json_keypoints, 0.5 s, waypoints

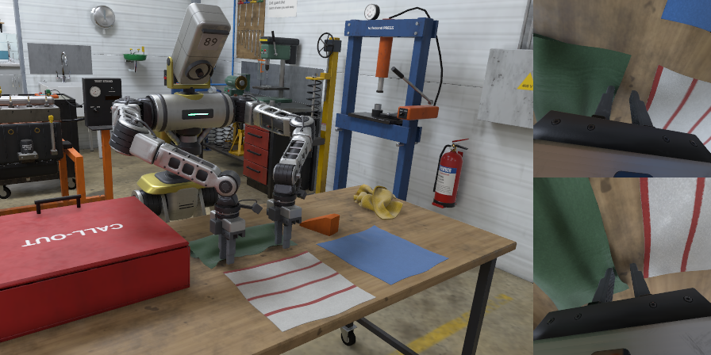R 534 -121 23, 4 -1 -100, 100 0 4, 28. L 534 70 23, 4 -1 -100, 100 0 4, 28. Base. Camera 1460 -672 573, -78 56 -28, 57 82 5
{"right": {"points": [529.4, -120.3, 142.4, 509.9, -120.9, 21.6, 558.0, -121.1, 23.4]}, "left": {"points": [528.7, 70.6, 143.3, 557.6, 70.0, 24.4, 509.5, 70.0, 22.4]}, "base": [0.0, 0.0, 0.000]}

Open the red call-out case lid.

{"right": {"points": [535.2, -127.1, 242.7, 511.7, -127.6, 122.6, 559.8, -127.8, 122.8]}, "left": {"points": [532.1, 78.9, 234.8, 556.9, 78.4, 115.0, 508.8, 78.4, 114.7]}}
